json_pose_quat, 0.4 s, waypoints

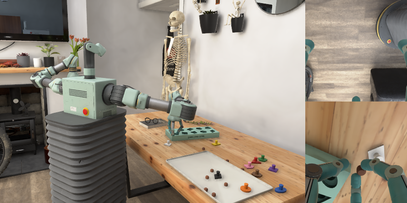R 411 -358 73, -1 0 -100, -72 70 1, 22, tips 0 -22 146, 15 9 147, -15 8 148. L 277 458 287, 0 0 -100, 0 -100 0, 142, tips 0 82 147, 71 -41 147, -71 -41 147. Base. Camera -958 -1070 609, 82 53 -21, 55 -84 2
{"right": {"position": [0.411, -0.358, 0.073], "rotation": [0.003, 0.390, -0.921, -0.003], "gripper": 0.022, "thumb": [0.000, -0.022, 0.146], "index": [0.015, 0.009, 0.147], "middle": [-0.015, 0.008, 0.148]}, "left": {"position": [0.277, 0.458, 0.287], "rotation": [0.001, -1.000, 0.000, 0.000], "gripper": 0.142, "thumb": [0.000, 0.082, 0.147], "index": [0.071, -0.041, 0.147], "middle": [-0.071, -0.041, 0.147]}, "base": [0.000, 0.000, 0.000]}

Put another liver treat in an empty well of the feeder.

{"right": {"position": [0.508, -0.300, 0.070], "rotation": [0.000, 0.390, -0.921, 0.000], "gripper": 0.020, "thumb": [0.000, -0.021, 0.146], "index": [0.014, 0.009, 0.147], "middle": [-0.014, 0.009, 0.147]}}
